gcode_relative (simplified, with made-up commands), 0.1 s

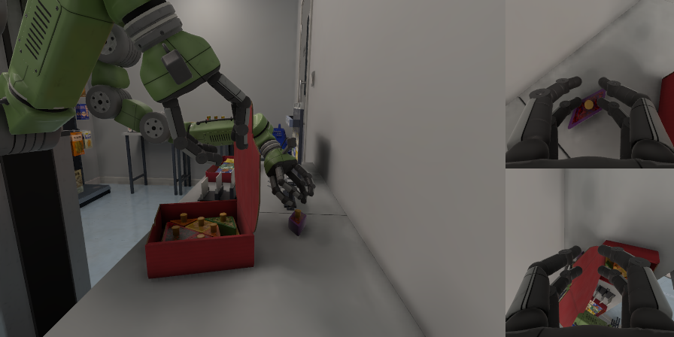R 540 -210 1029, 37 38 -85, -80 -33 -50, 24, tips 18 -20 146, 18 20 147, -18 20 147, -18 -20 146. L 644 117 849, 56 -51 -65, -68 -73 -1, 24, tips 18 20 147, 18 -20 147, -18 -20 147, -18 20 146. Base. Camera 654 -579 1083, -19 96 -23, 98 20 1

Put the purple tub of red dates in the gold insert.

T2 G91 G1 X-0.1 Y0.0 Z-7.9 A0.0 B0.0 C0.0 S24.6
